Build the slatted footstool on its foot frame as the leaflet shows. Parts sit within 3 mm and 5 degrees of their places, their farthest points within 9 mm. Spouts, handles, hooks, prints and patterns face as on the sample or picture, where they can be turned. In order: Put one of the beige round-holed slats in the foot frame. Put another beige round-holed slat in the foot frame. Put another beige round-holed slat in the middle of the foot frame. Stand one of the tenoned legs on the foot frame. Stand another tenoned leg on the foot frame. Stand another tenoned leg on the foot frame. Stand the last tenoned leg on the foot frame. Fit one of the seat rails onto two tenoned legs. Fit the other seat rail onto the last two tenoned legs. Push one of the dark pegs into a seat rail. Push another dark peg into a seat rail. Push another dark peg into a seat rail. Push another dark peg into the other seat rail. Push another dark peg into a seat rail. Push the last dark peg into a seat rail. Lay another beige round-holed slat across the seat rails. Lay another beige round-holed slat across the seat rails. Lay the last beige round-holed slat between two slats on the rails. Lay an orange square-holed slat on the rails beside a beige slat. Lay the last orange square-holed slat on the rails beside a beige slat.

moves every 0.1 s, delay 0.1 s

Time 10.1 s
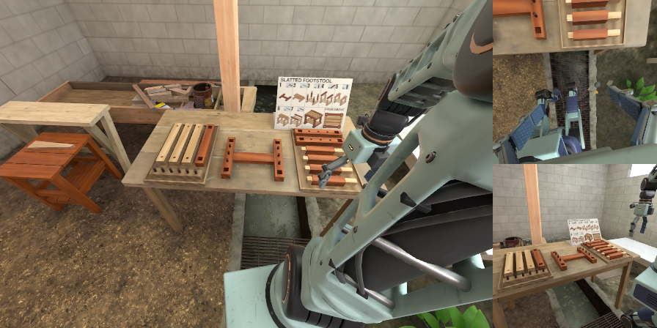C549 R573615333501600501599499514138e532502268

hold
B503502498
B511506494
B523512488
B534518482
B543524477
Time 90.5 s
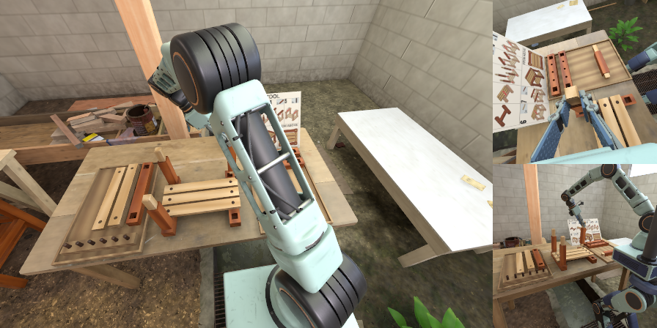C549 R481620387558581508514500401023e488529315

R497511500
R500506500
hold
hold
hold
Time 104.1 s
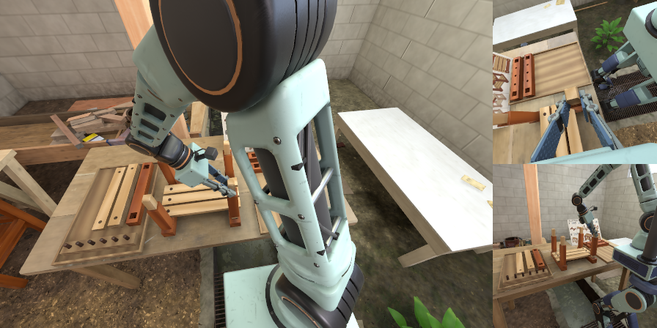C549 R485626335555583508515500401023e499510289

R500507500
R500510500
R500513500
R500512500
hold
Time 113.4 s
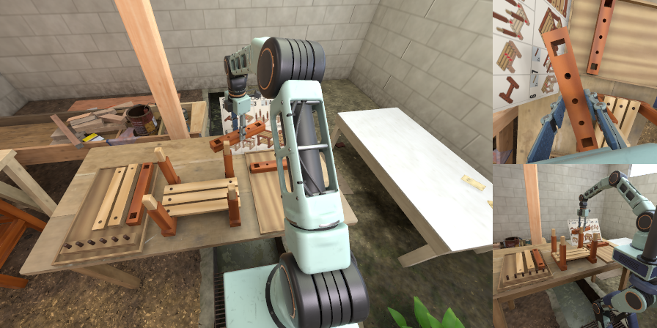C549 R489632413500600501558501419043e516535334

R455482475500481500500e489490489
R457483474500482500500
R457484473499481501500
R459485471499482501500
R458485469500482500500
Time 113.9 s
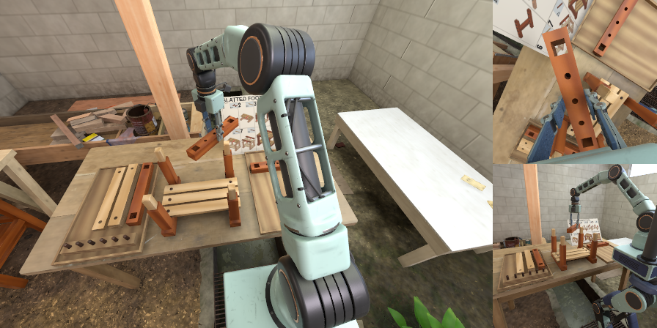C549 R465623400500600501583500444043e509530327

R459485467500481500500
R461487465499481500500
R462488464499481501500
R463489463500481501500
R465489462500482500500
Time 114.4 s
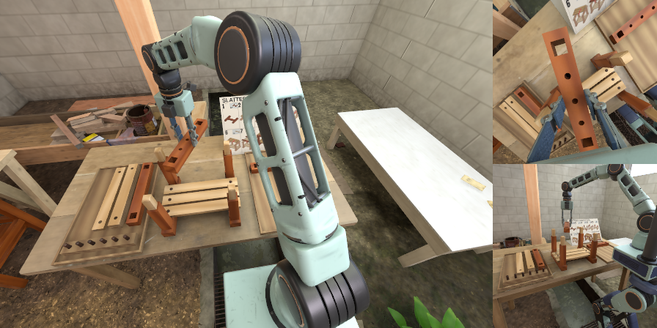C549 R442616382500600500597501477043e502526320

R465489460500482500500
R468492459499483500500
R470493458499485500500
R476496464500490500500
R484499474500495500500
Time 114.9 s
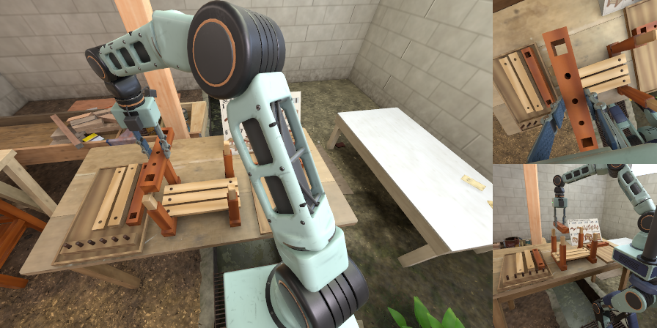C549 R424611360500600500599500510043e496523313

R492504486e499500500
R497507495e501502503
R500506500
hold
hold
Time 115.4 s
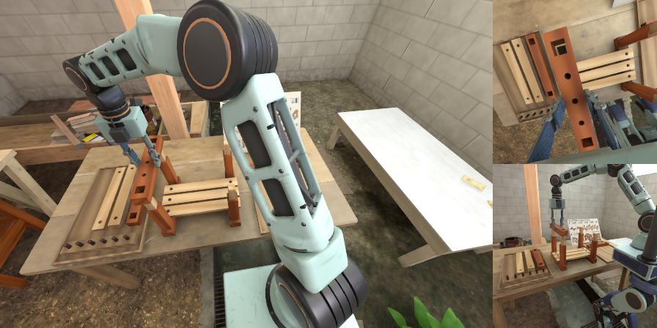C549 R419613352500600500599500515043e494523311

hold
hold
R500505500
R500510501501500501500
R500512501
R500510500
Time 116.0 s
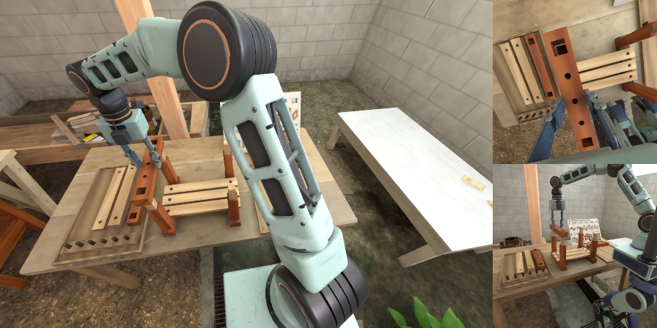C549 R419616353499600501599501515043e494523312

R500508500
hold
hold
R500504501499500499510
R500501502
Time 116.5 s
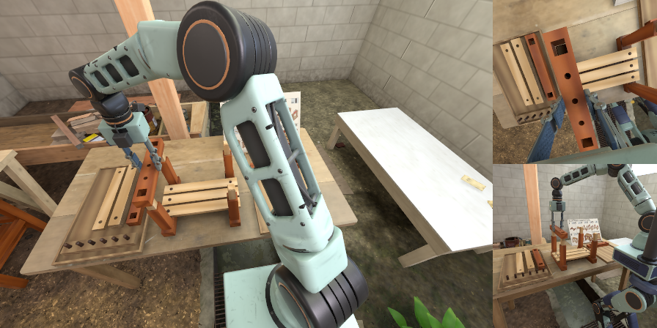C549 R419617353499600502599501514043e494523312

hold
R501497500
R500492499
R500487500
R500484500
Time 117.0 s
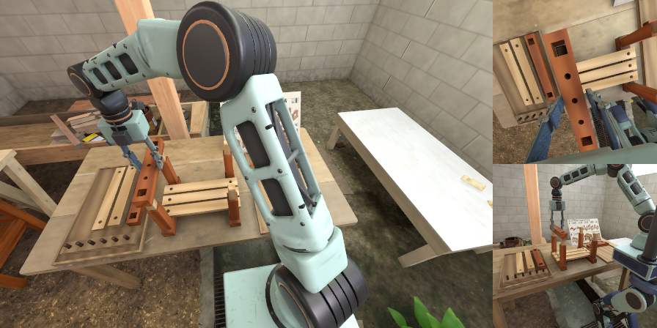C549 R419615353499600501599501514053e494523312

R500486500
R499491500
R500496499
hold
R500499500
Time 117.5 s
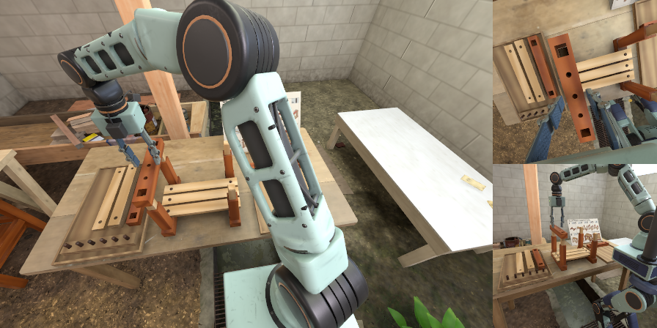C549 R419610353499600501599500514053e495522310

R500500501500500500460
hold
R500500500
hold
hold
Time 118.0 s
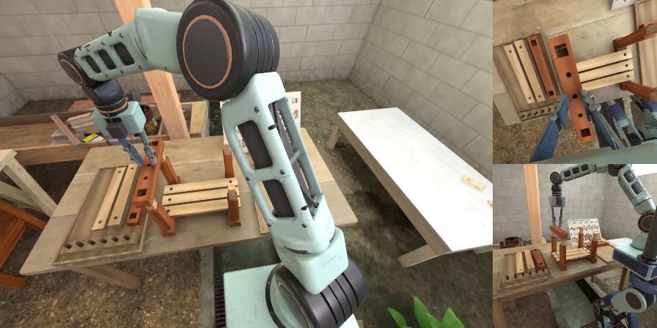C549 R419609353499600501599500514022e495522310

hold
R500501500
R500508500
R500515500
R500517500
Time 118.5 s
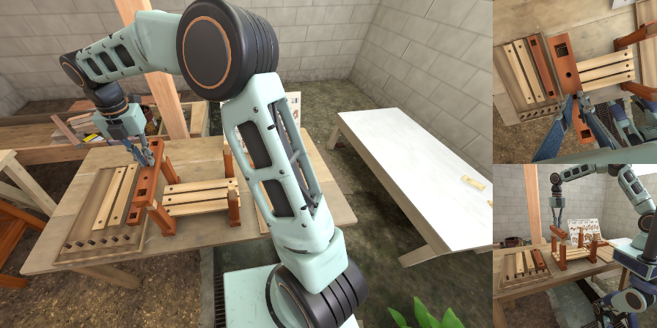C549 R419612353499600501599501514013e494522311

R501520498
R501527498
R500526502
R501529500
R501530498
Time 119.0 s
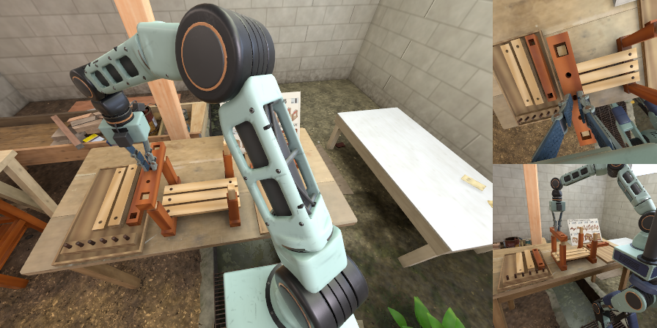C549 R418618354498600502599501514013e493524312

R501529497
R502525501
R502524502
R502523502
R502522502
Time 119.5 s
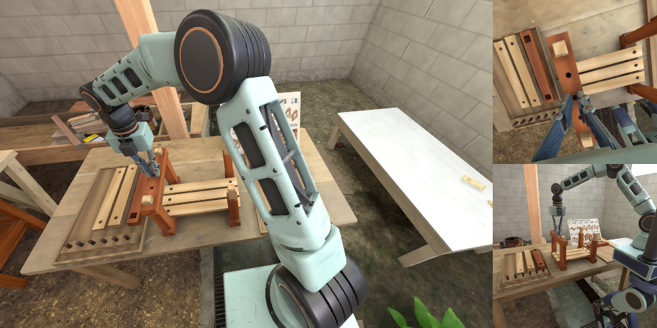C548 R419625353499600502599501514013e492525314

R502522502
hold
hold
R501522504
R501522506
R500522508
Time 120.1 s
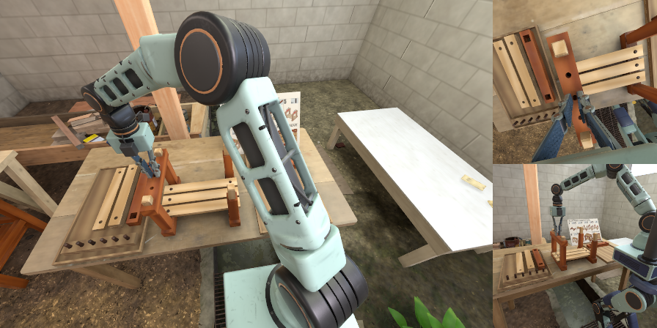C548 R418625353498600501599501514013e491526315

R500522510
hold
hold
hold
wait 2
R501512504
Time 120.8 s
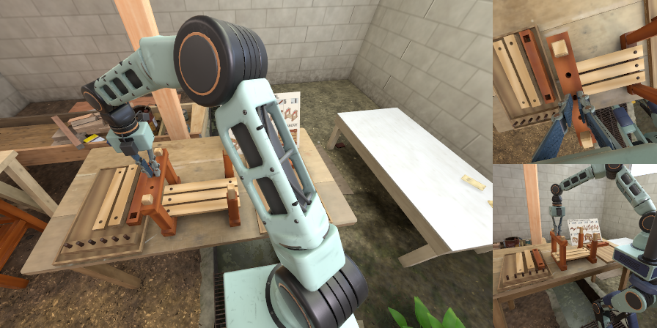C548 R418625354499600500599501514013e491526315

R502503501
R506497501
R513491502500501500500
R528489504500504501500e522485495
R542492506500508500540e530481491
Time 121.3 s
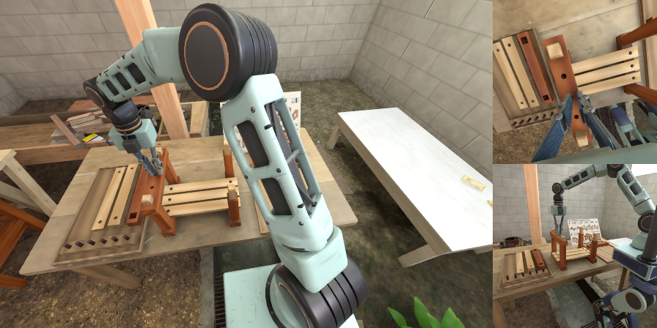C549 R423622353499600500599501513013e494524313

R551494508500513500540e531480487
R552496510500516500540
R554498513500518500533
R553499515499518499500
R553500516499518499500
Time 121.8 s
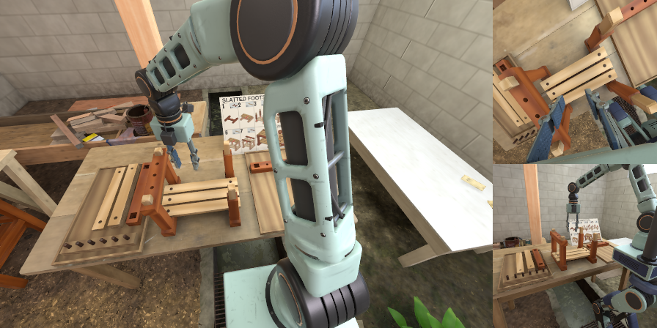C549 R451620359499600501599502486056e510514305

R551501517500518500500
R552502519500518500500
R551503520500518499500
R550505521500518499500
R549506522500518499500
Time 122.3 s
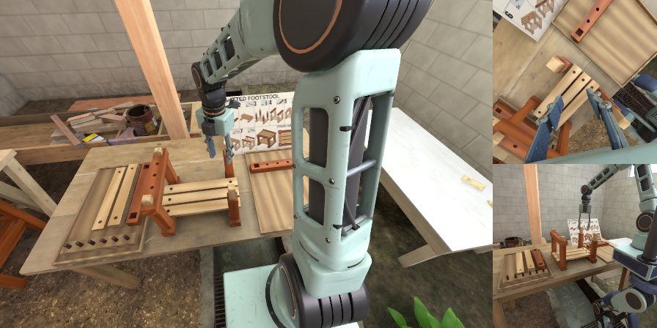C549 R480621369499600501588501453056e519510301

R547508523500518499500
R547510525500518500500
R547512526500518500500
R546514527500518499500
R544516528500518499500e513512522
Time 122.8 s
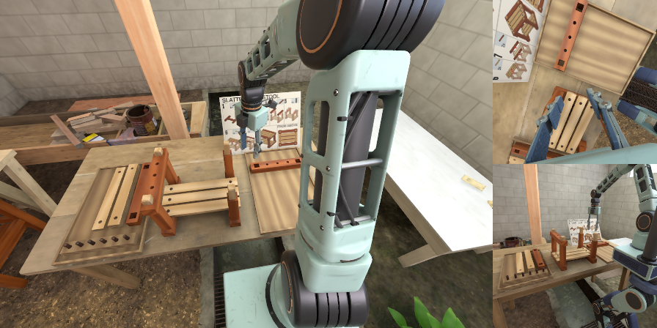C549 R506626382499600500567501426056e525512307

R543519528501518500500e514514523
R541523528501518500500e512517525
R537526527500517499500e510520527
R534532527500518499500
R531537525501518499500
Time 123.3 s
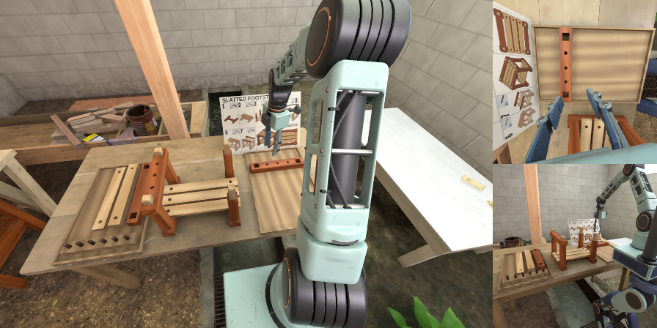C549 R528638397499600500539500408056e532521320

R525543522501516500500
R518544517501514500500
R511540511501510499500
R504532505501504499500
R501522501
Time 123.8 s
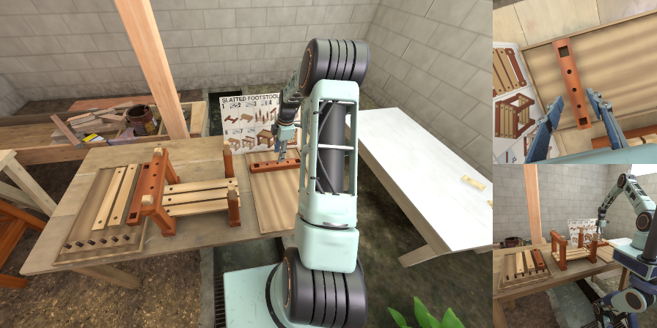C549 R539660406500600500514500401056e535536335

R501514500501500500500
R500506500
hold
hold
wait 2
R500506499
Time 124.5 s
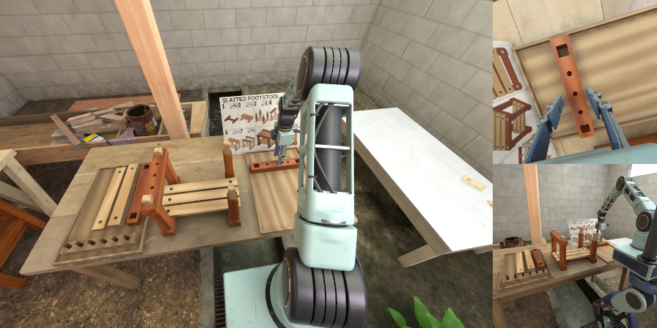C549 R539665406500600501514501401056e535540338

R500512499
R500515500
R500515500
R500515500
R500514500
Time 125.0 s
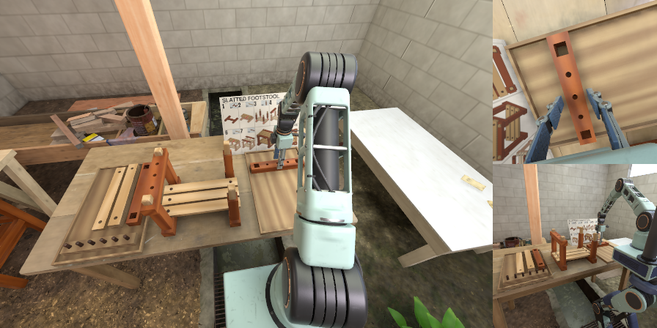C549 R539671406500600501514501401056e535543340

R500509501
R500504500
hold
hold
R500500500500500500460
R500500500500500500460
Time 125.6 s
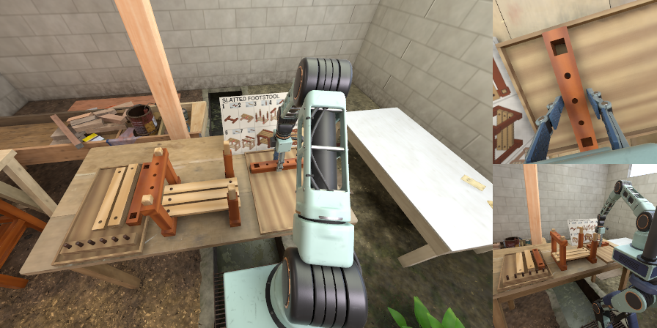C549 R539676406500600501514501401056e535545342

R500500500500500500460
R500500500500500500460
R500500500500500500490
R500500500500500500490
R500500500500500500490
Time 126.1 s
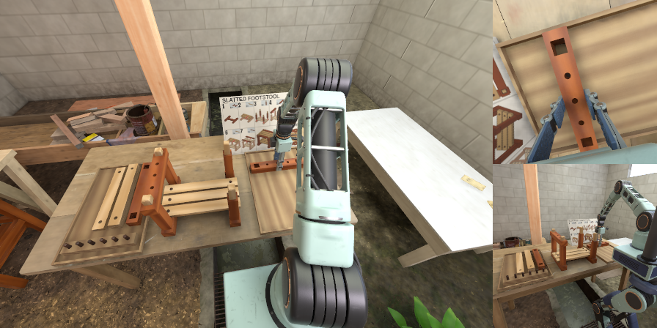C549 R539676406500600501514501401043e535545342

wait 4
R499489499
R497477497500498500500
R492466494500493500500
R487462490500487500500
R484463488500483500500e500474479
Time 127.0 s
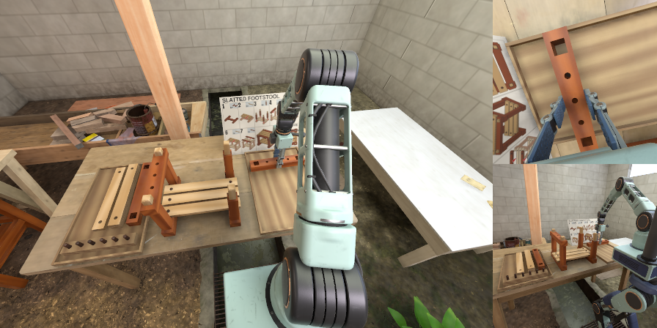C549 R537667405500600501519501402043e534539338

R484466487500482500500e501477480
R484469487499482500500
R483469487499482500500
R483470486499482500500
R482470486500482500500
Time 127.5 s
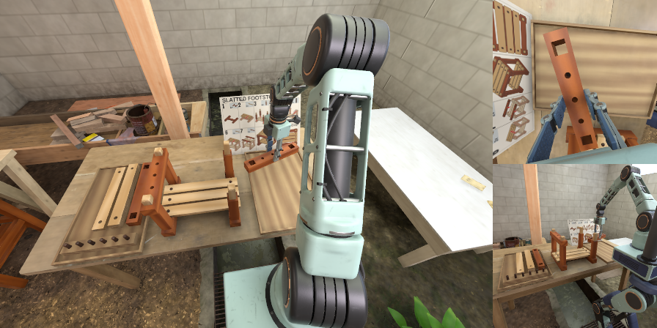C549 R528649398500600501550501414043e533526326

R481471485500481500500
R481471484499481500500
R480472483499482500500
R480473484500482501500
R479473483499481501500
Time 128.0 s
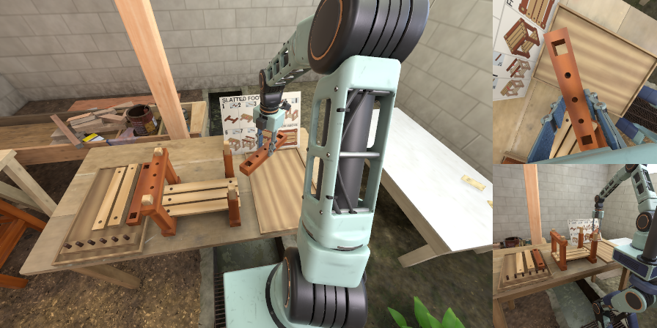C549 R518633389500600501577500436043e531517315

R479474483499482500500
R478476483500482500500
R477476482500482500500
R476477481500482500500
R476480480499482500500
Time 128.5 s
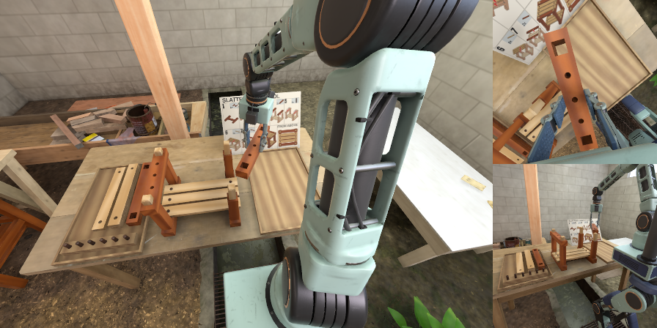C549 R506619380500600502595501467043e529510303

R476481480499482500500
R474482479500481500500
R473487478500482500500
R473491478499484500500
R476499481499488500500
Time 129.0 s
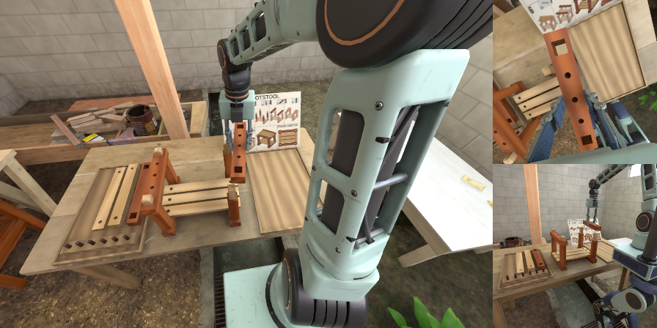C549 R492610368500600502600500502043e526507294

R481507484500493501500
R490511491
R497509497
R499506500
hold
